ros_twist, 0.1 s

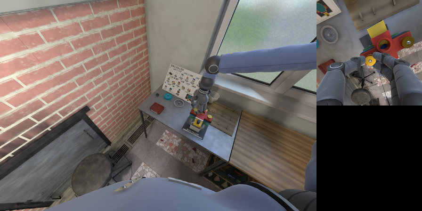R 652 -267 1018, 0 0 -100, -88 -48 0, 18, tips 0 -21 176, 15 18 177, -15 21 177. Base. Head 2 50. Camera 133 -5 1670, 64 3 -77, 4 -100 0

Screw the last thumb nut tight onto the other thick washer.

twist: {linear: {x: 0.003, y: -0.006, z: 0.000}, angular: {x: 0.02, y: -0.07, z: -1.84}}
gripper: {position: 0.003}
thumb: {thumb_x: 0.000, thumb_y: 0.000, thumb_z: 0.000}
index: {index_x: 0.000, index_y: 0.000, index_z: 0.000}
middle: {middle_x: 0.000, middle_y: 0.000, middle_z: 0.000}
cmd_vel: {linear: {x: 0.000, y: 0.000}, angular: {z: 0.00}}
head: {pan: 0.00, tilt: 0.00}
